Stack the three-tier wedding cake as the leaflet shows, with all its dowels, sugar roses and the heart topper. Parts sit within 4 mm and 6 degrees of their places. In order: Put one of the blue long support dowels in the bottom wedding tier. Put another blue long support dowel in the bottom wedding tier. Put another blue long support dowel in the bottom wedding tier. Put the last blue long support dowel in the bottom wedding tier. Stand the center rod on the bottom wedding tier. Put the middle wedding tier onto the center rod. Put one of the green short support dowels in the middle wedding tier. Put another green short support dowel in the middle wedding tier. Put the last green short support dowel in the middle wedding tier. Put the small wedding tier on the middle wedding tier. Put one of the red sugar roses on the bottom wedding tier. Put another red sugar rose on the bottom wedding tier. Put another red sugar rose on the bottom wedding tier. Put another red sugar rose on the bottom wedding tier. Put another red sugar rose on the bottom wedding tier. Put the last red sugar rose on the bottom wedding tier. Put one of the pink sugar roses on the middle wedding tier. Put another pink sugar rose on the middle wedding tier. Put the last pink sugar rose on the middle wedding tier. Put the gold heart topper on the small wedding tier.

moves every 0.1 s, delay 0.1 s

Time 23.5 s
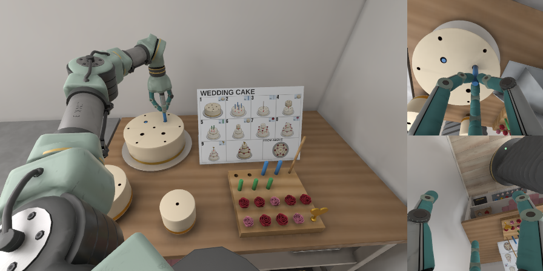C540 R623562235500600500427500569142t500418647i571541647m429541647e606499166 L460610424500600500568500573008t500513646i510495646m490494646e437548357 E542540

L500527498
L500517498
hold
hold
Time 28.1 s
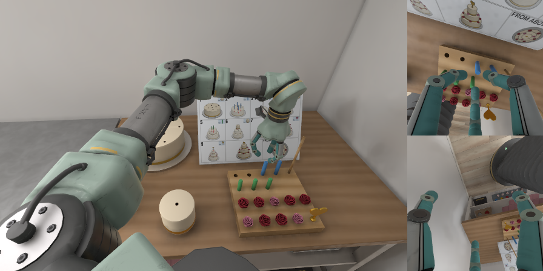C540 R623563234500600500427500569142t500418647i571541647m429541647e605499166 L554619363499600500568501573034t500525647i522487646m479488647e484552357 E542540

hold
L499501499500501499500
hold
hold
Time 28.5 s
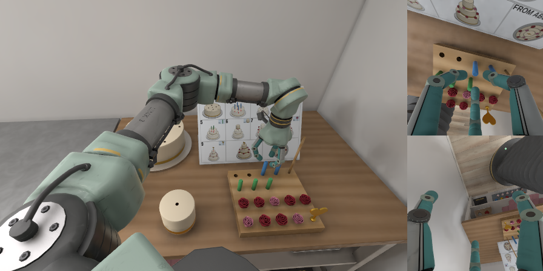C540 R623563234500600500427500569142t500418647i571541647m429541647e605499166 L555621362500600500568500573034t500525647i522487646m479488647e485554357 E542540

L498499501t500496500i497502500m504502500
L497501501t500495500
L497504501t500495500i497502500m504502500
L498508500t500495500i496502500m504503500
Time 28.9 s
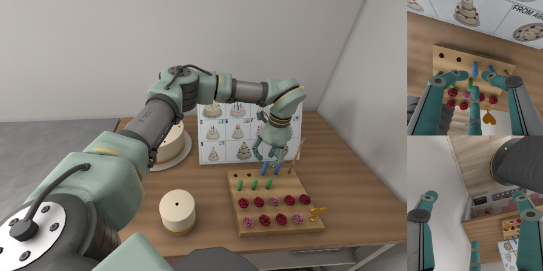C540 R623563235500600500427500569142t500418647i571541647m429541647e605499166 L555622363500600500569500573027t500521647i519489646m482490647e484554357 E542540

L499513500t500495500i496502500m504503500
L499516500t500495500i496502500m504503500
L499513500t500495500i496502500m505502500
Lt500495500i496502500m505502500
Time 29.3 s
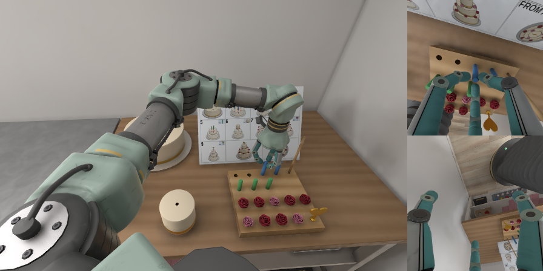C540 R623563234500600500427500569142t500418647i571541647m429541647e605499166 L555626363500600500569500573016t500515647i515491646m486493647e485556357 E542540

Lt500495500i496502500m505502500
Lt500497500i496503500m503502500
Lt500496497i495503497m506504496
Lt500491495i489507493m512507492
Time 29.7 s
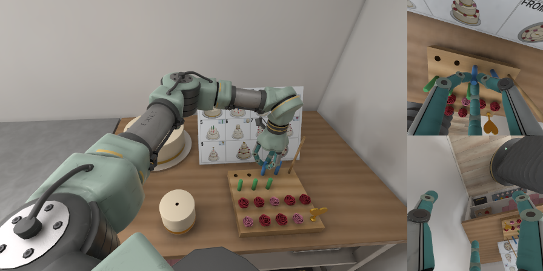C540 R623563234500600500427500569142t500418647i571541647m429541647e605499166 L555627363500600500569500573010t500512647i513492647m489493648e485557357 E542540

Lt500487492i484509489m517510488
L498499500m516509490
L497500500i485508491
Lt500489494
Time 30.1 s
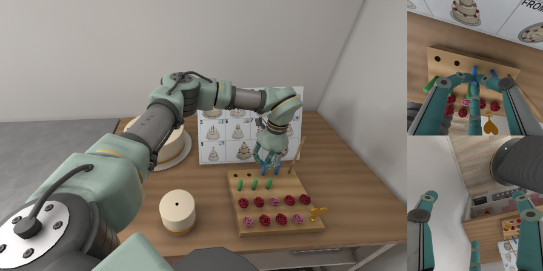C540 R623563234500600500427500569142t500418647i571541647m429541647e605499166 L554628363500600500569500573008t500511646i512493646m490494646e484558357 E542540

hold
hold
L499487500
L498476500
L497466500
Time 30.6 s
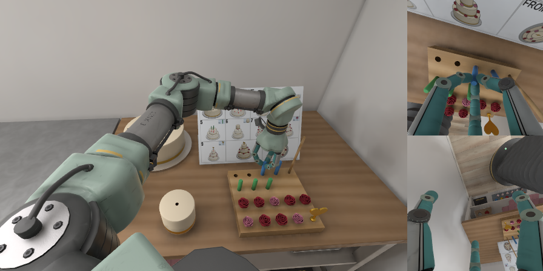C540 R623563234500600500427500569142t500418647i571541647m429541647e605499166 L554627363500600500569500573008t500511646i512493646m490494646e484557357 E542540

L494465501
L482468506
L468472512
L453477517
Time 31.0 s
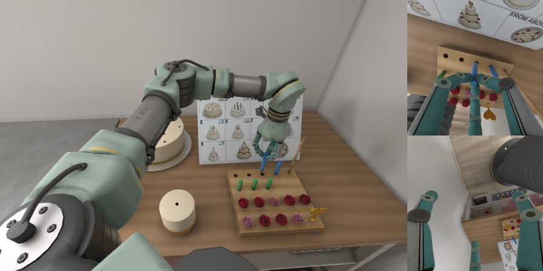C540 R623563234500600500427500569142t500418647i571541647m429541647e605499166 L551615365500600500569500573008t500511646i512493646m490494646e479549359 E542540

L443479520
L437482522
L435483523
L435484523
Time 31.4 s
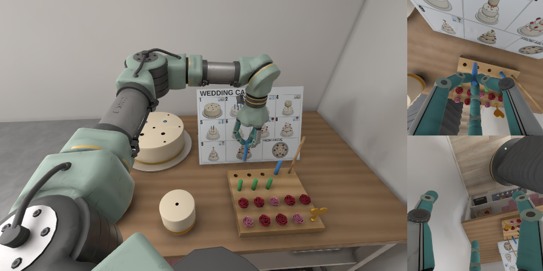C540 R623563234500600500427500569142t500418647i571541647m429541647e605499166 L535609371501600500569500573008t500511646i512493646m490494646e464546360 E542540

L436485522500500501500
L436486522
L436486523
L436487523
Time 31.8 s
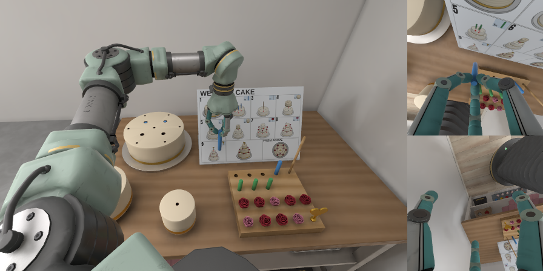C540 R623563235500600500427500569142t500418647i571541647m429541647e606499166 L513603380500600500569500573008t500511646i512493646m490494646e445543358 E542540

L436487523
L436488524
L436488524
L437489524
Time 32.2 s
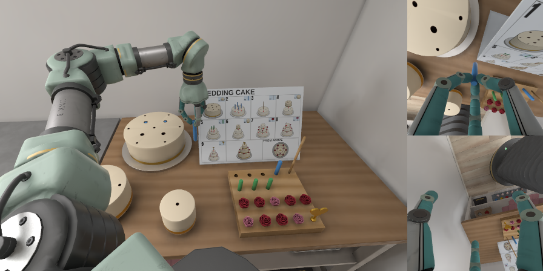C540 R623563235500600500427500569142t500418647i571541647m429541647e606499166 L490599389500600500569500573008t500511646i512493646m490494646e429543354 E542540

L438491524
L443495522
L451500519
L466506513
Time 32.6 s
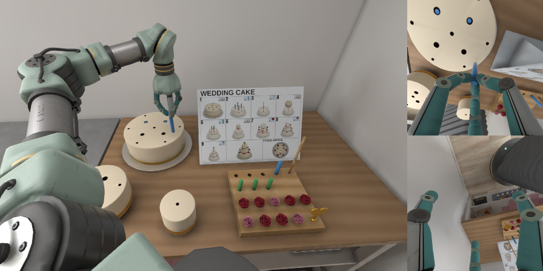C540 R623563235500600500427500569142t500418647i571541647m429541647e606499166 L469597399500600500569500573008t500511646i512493646m490494646e418544349 E542540

L480512508
L492510503
hold
hold
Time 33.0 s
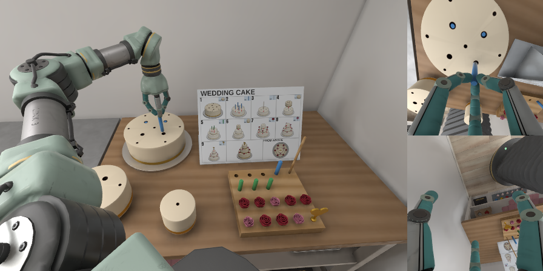C540 R624563235500600500427500569142t500418647i571541647m429541647e606499166 L460600403500600500569500573008t500511646i512493646m490494646e416546348 E542540

hold
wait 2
L500498498
L501498497
hold
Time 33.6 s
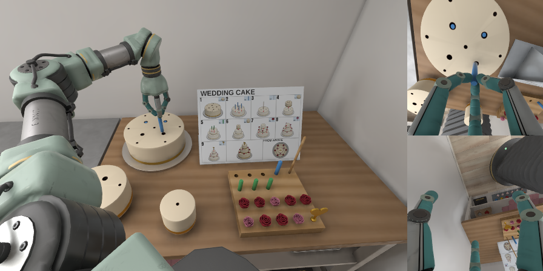C540 R623563235500600500427500569142t500418647i571541647m429541647e606499166 L460600403500600500569500573008t500511646i512493646m490494646e415546348 E542540

hold
hold
L501499498
L502500498
L503503498
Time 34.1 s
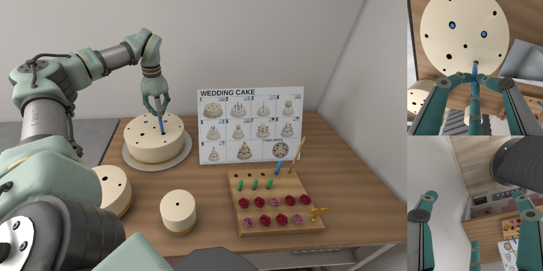C540 R624563235500600500427500569142t500418647i571541647m429541647e606499166 L460601402500600500569500573008t500511646i512493646m490494646e415547348 E542540

L502505498
L501507498
L500510499
L499517499
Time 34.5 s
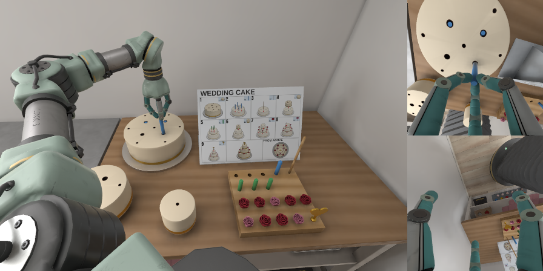C540 R623563235500600500427500569142t500418647i571541647m429541647e606499166 L461603402500600500569500573008t500511646i512493646m490494646e416547348 E542540

L499525499i486509491
L499530499
L500532499
L500531498
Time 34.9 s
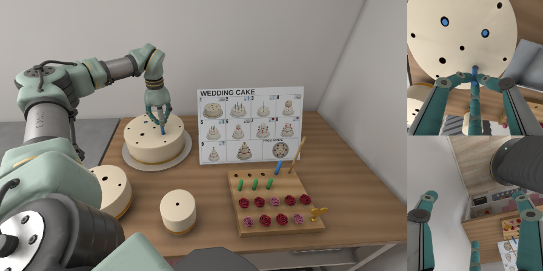C540 R624563235500600500427500569142t500418647i571541647m429541647e606499166 L461612402500600500569500573008t500511646i512493646m490494646e415550348 E542540

L500527498
L500517498
hold
hold
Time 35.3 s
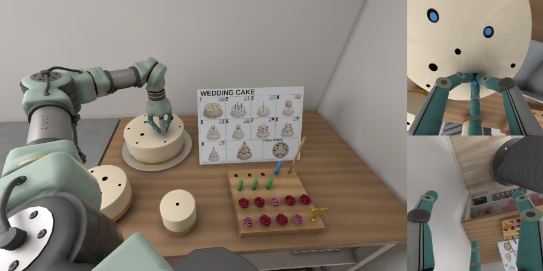C540 R623563235500600500427500569142t500418647i571541647m429541647e606499166 L461621402500600500569500573008t500511646i512493646m490495646e416553348 E542540

hold
Lt500491496i489507494m512507493
L500497499t500497499i496502498m504502498
Lt500501500i501500500m499500500
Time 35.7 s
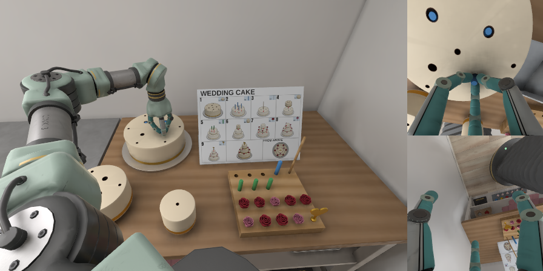C540 R623563235500600500427500569142t500418647i571541647m429541647e606499166 L461621402500600500569500573008t500512646i512493646m490495646e416553348 E542540

L500496499t500502500i502499500m498499500
L500488498t500503500i502498500m497498500
L501478498t500504500i503498500m497498500
L507471495t500510500i508495500m491494500
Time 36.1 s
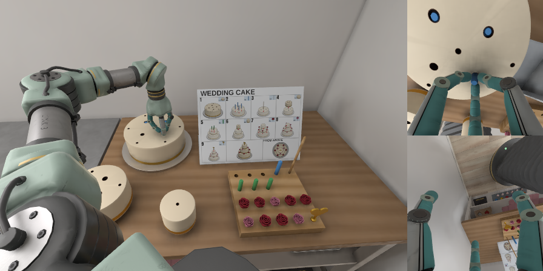C540 R623563235500600500427500569142t500418647i571541647m429541647e606499166 L461619402500600500569500573014t500515646i514492646m487493646e416553348 E542540

L516469492500500499500t500509500i506496500e505489502
L531469485i505497500e511486505
L542470480500500499500t500503500m497498500
L552475476500500499500
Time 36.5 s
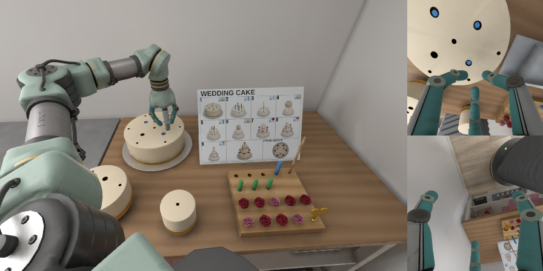C540 R624563235500600500427500569142t500418647i571541647m429541647e606499166 L470608398501600500569499573032t500524647i521488646m479488646e418548349 E542540

L556480475500500498500
L559486475499500498500
L559491475499500498500
L560496475
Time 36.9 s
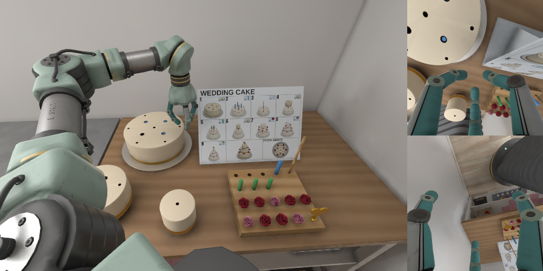C540 R623562235500600500427500569142t500418647i571541647m429541647e606499166 L490602389503600500569499573034t500525647i522487646m479487646e427544353 E542540

L560499476500500498500
L560502476
L560504477500500498500
L561507477499500498500
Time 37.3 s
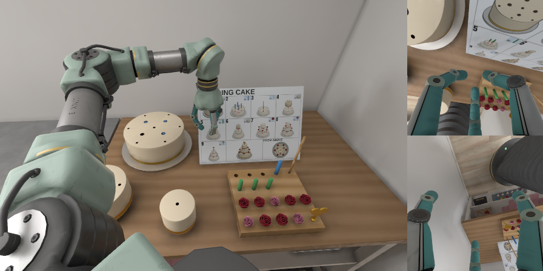C540 R623563235500600500427500569142t500418647i571541647m429541647e606499166 L508603382504600500568498573034t500525647i522487646m479487646e438544357 E542540

L561509478499500497500e551503509
L560510480e551502506
L560511481500500498500e554505504
L559513481500500498500
